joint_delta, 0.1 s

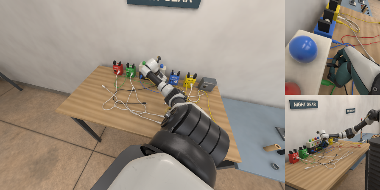R joints 18 49 68 19 -105 153, 335 -683 34, 28 -26 -92, -94 -25 -22, 2, tips 18 35 105, 19 58 108, 7 45 62, -10 43 56, -22 42 51. Torso joints 378. Base. Head -51 49. Camera 49 -67 627, 40 -51 -76, -78 -62 1

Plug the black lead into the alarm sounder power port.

R515494480487509489498t500503498i500495497m500500500r500500499l500500500 B500500500
